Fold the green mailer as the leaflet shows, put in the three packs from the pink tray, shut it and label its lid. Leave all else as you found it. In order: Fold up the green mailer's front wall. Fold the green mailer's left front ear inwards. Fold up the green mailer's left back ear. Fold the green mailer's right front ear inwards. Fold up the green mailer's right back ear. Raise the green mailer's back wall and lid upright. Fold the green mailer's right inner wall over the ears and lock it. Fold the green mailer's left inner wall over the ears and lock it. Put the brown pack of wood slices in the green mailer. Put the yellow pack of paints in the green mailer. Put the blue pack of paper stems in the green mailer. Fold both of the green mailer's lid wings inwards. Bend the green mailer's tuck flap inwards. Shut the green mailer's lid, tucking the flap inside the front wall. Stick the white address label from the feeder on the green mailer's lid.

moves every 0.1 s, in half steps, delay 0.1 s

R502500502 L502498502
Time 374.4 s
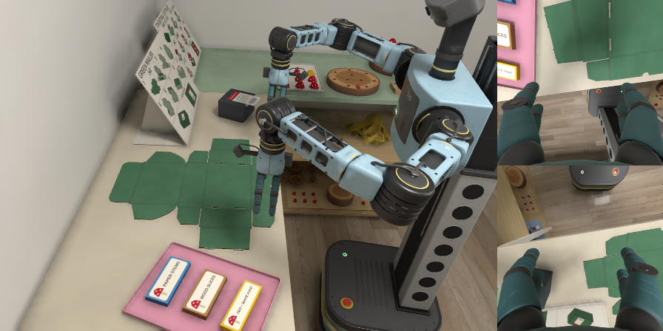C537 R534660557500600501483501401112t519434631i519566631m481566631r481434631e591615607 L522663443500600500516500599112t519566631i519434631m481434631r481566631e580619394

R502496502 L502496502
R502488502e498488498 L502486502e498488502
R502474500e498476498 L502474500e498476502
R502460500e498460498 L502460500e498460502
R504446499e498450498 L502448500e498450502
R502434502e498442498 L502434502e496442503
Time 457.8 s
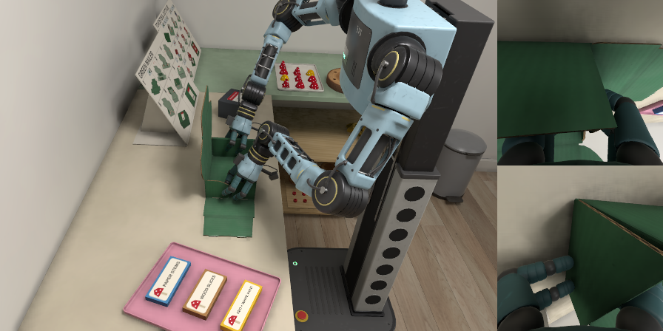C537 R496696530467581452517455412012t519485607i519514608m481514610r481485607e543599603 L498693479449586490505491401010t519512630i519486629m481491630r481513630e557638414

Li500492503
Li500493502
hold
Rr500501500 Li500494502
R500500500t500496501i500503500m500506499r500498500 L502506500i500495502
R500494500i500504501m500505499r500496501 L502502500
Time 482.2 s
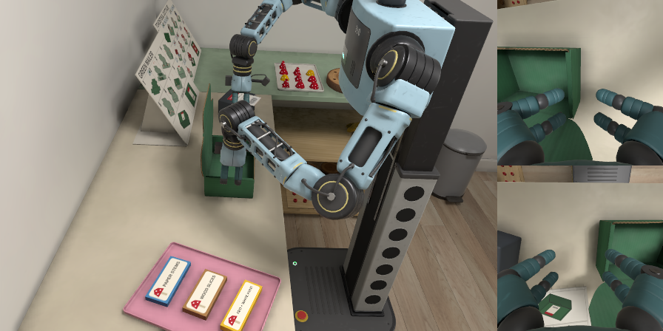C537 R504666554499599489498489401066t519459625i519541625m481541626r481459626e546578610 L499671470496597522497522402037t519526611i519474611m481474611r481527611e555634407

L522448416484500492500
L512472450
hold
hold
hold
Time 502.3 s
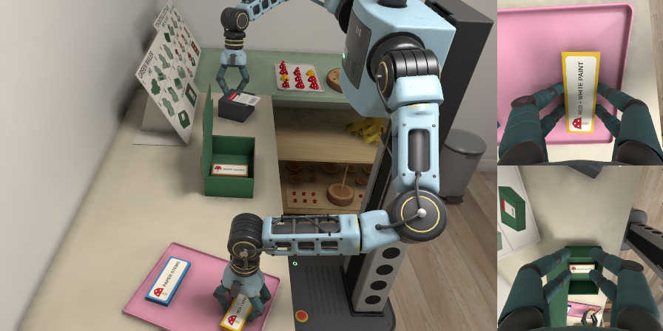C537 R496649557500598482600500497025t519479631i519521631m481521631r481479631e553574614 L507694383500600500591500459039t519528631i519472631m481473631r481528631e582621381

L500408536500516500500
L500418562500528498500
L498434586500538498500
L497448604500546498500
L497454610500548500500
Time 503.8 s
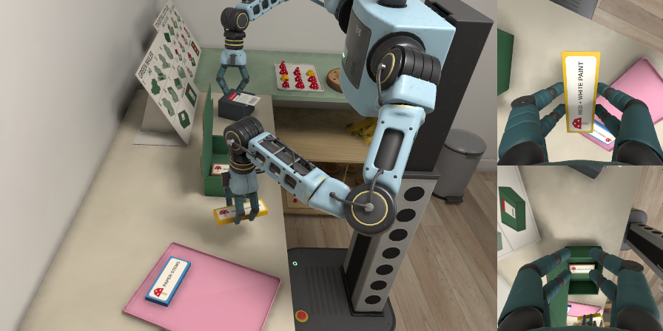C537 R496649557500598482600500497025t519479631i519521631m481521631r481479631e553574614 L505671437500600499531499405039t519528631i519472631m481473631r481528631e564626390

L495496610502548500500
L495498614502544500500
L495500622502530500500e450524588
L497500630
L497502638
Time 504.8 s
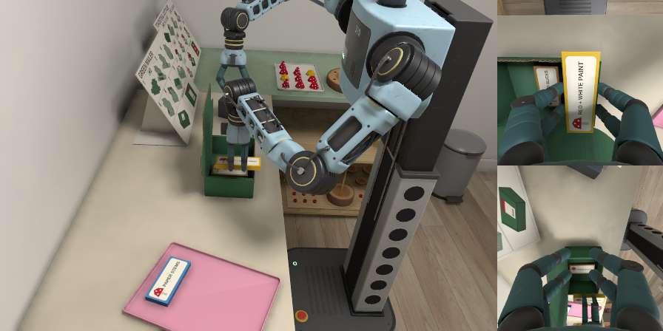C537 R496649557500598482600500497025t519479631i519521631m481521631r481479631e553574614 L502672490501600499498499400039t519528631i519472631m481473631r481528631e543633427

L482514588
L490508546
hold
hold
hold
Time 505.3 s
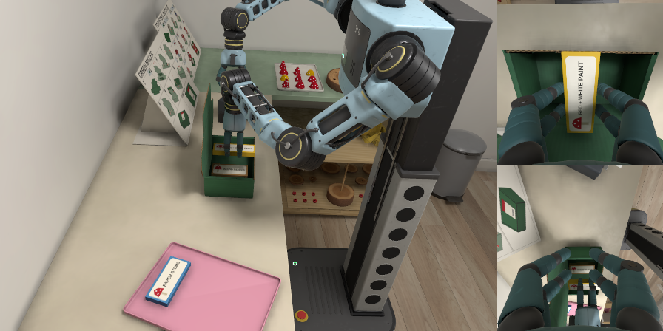C537 R496649558500598482600500497025t519479631i519521631m481521631r481479631e553574614 L499674507501600500498500400039t519528631i519472631m481473631r481528631e539629443

hold
hold
hold
hold
L502500496
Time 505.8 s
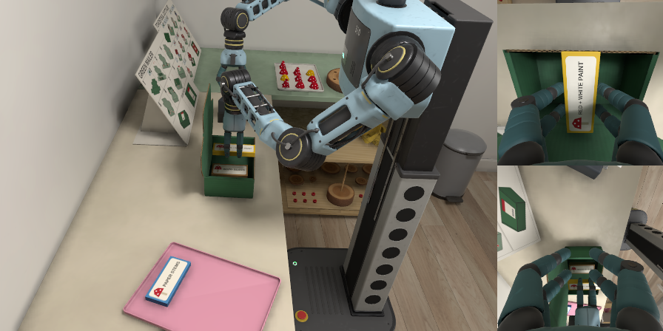C537 R496649557500598482600500497025t519479631i519521631m481521631r481479631e553574614 L499674507500600500498500400039t519528631i519472631m481473631r481528631e539629442

hold
hold
hold
L494506500
L486514500
L486526500
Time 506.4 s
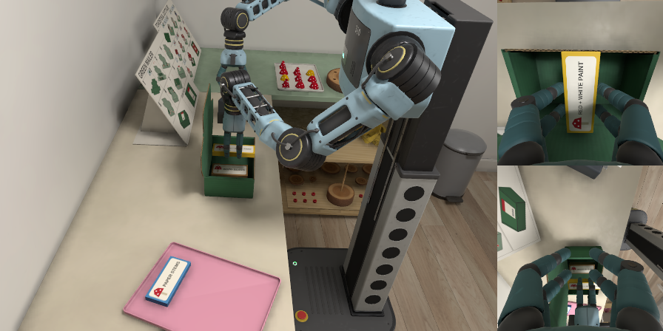C537 R496649557500598482600500497025t519479631i519521631m481521631r481479631e553574614 L499675507500600500498500400039t519528631i519472631m481473631r481528631e539630442

L492540500
L500562498
L504578498
L504572498
L502556498t500494499i500509498m500510498r500490498
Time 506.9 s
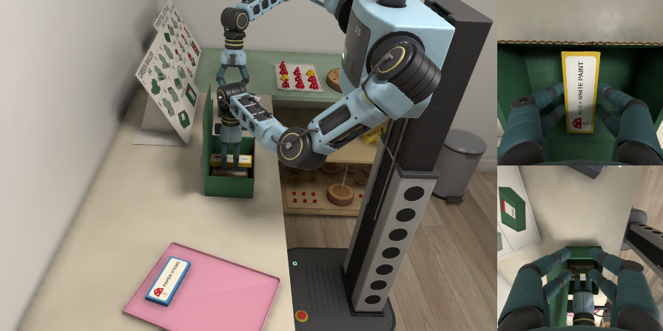C537 R496649557500598482600500497025t519479631i519521631m481521631r481479631e553574614 L497686507501600500498500400039t519528631i519472631m481473631r481528631e540630444

L502530498t500498499i500503499m500503499r500497499
Lt500501500i500499500m500499500r500501500
Lt500503500i500497500m500497500r500503500
Lt500505500i500495500m500495500r500505500
Lt500506500i500494500m500493500r500506500
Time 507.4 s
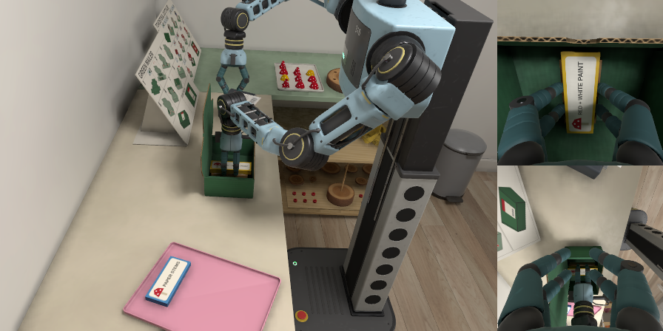C537 R496649557500598482600500497025t519479631i519521631m481521631r481479631e553574614 L497691507500600500498500400044t519531631i519470631m481470631r481531631e541631445

Lt500504500m500495500r500504500
hold
L502494498i500499500
L502470498
L504440498
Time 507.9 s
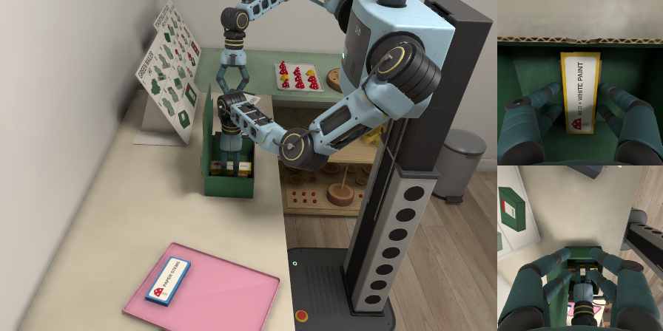C537 R496649557500598482600500497025t519479631i519521631m481521631r481479631e553574614 L497691507500600500498500400054t519535631i519465631m481465631r481535631e541631445

L508410488
L512398480
L510422480
L508456486
hold
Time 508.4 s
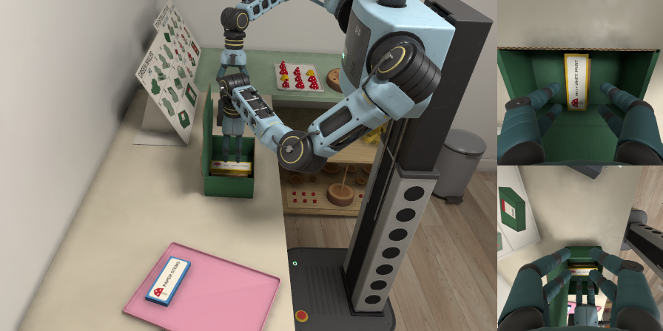C537 R496649557500598482600500497025t519479631i519521631m481521631r481479631e553574614 L498675505500600501498501400054t519535631i519465631m481465631r481535631e540630441

hold
hold
hold
L506486454t500503500i500497500m500497500r500503500
L510476410
L513476370m500498500
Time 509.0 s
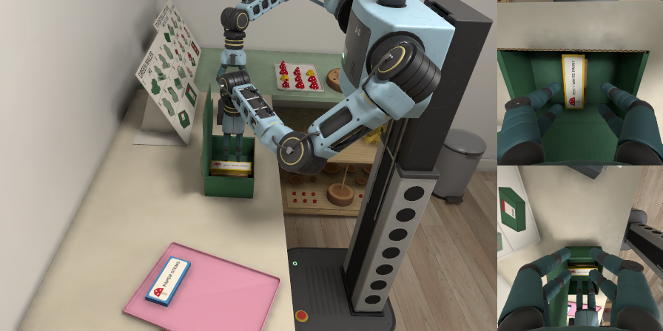C537 R496649558500598482600500497025t519479631i519521631m481521631r481479631e553574614 L499673502500600500498500400056t519537631i519464631m481464631r481536631e540630439

L515484356
L513492352
L509496356498498500500
L497498370498488500500
L483500384498474498500
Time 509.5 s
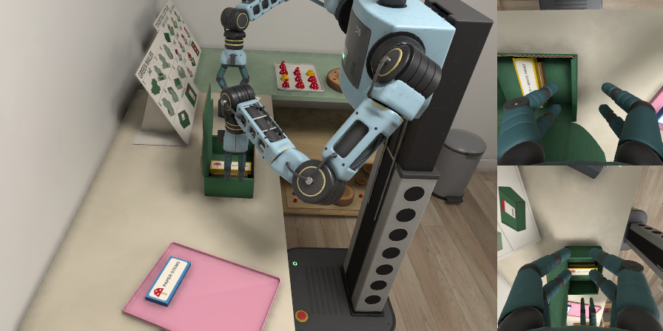C537 R496649557500598482600500497025t519479631i519521631m481521631r481479631e553574614 L501670473499600501499501400059t519538631i519462631m481462631r481537631e546632416

L468500400498462498500
L458502410498454498500
L454502414498450500500
L454502416498450500500
L454502416500450502500
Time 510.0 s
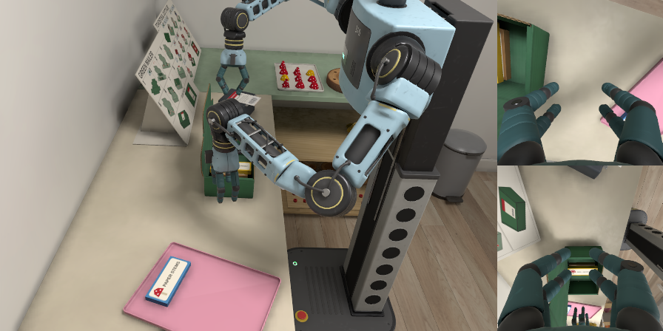C537 R496649557500598482600500497025t519479631i519521631m481521631r481479631e553574614 L493671453501600500527500404059t519538631i519462631m481462631r481537631e550630405

L454502416500450502500
L454502418500450502500
L456502418498450500500
L456502418498450500500
L454502418498450500500
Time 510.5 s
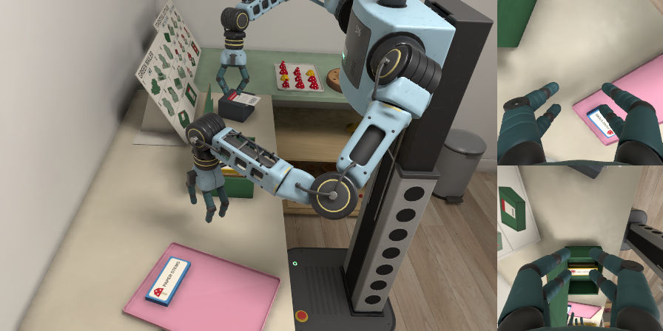C537 R496649557500598482600500497025t519479631i519521631m481521631r481479631e553574614 L484671436501600500559500419059t519538631i519462631m481462631r481537631e551628401

L454500418500450502500
L454500418500450502500
L456502418500450502500
L454502418498450502500
L454502418498450502500
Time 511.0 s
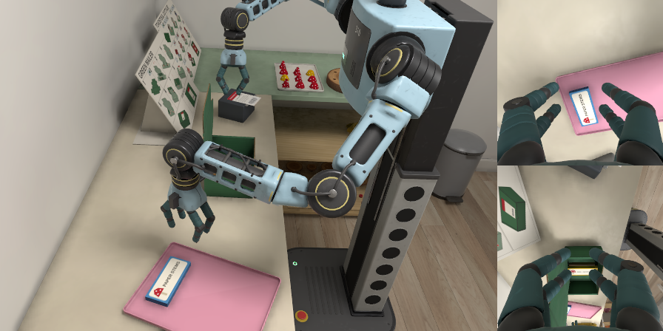C537 R496649557500598482600500497025t519479631i519521631m481521631r481479631e553574614 L474672419501600501584500445059t519538631i519462631m481462631r481537631e548625400

L458500422498452500500
L470500444500466500500
hold
L496498490498494502500
hold
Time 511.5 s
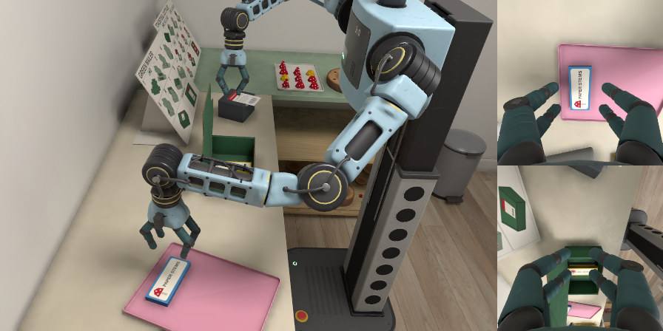C537 R496649557500598482600500497025t519479631i519521631m481521631r481479631e553574614 L467673407501600501595500469059t519538631i519462631m481462631r481537631e543622401

hold
hold
L496532482
L490566464
L488596458
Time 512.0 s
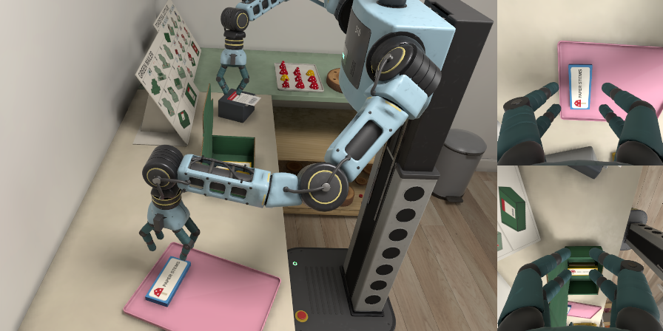C537 R496649557500598482600500497025t519479631i519521631m481521631r481479631e553574614 L466675406500600500595500469059t519538631i519462631m481462631r481538631e543622401

L490602466t500499500i500502500m500502500r500498500
L496582480i500501500m500501500r500499500
L500556490
L502536496
L502526500
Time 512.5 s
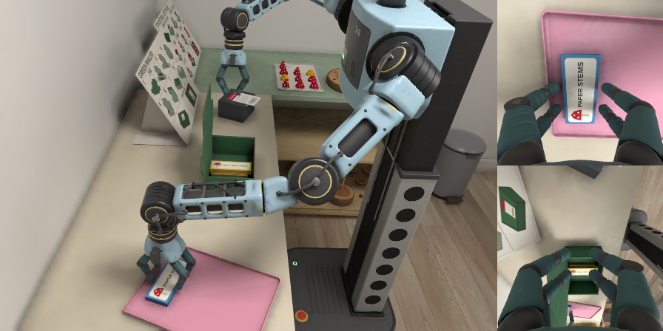C537 R496649557500598482600500497025t519479631i519521631m481521631r481479631e553574614 L464692400501600500595500469058t519537631i519463631m481463631r481537631e540622405

L502518500
hold
hold
Lt500495500i500505500m500505500r500495500
hold
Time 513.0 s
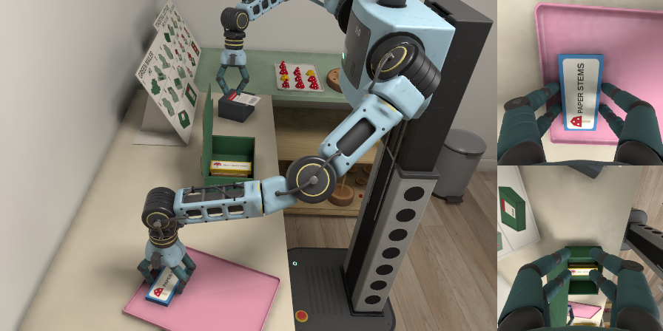C537 R496649557500598482600500497025t519479631i519521631m481521631r481479631e553574614 L464695400500600500595500469058t519537631i519463631m481463631r481537631e539622406

Lt500495500i500505500m500505500r500495500
Lt500499500i500503500m500503500r500498500
Lt500496500i500508499m500508499r500492499
Lt500492499i500513498m500513498r500487498
Lt500491499i500514498m500514498r500486498
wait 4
L504498502
hold
hold
hold
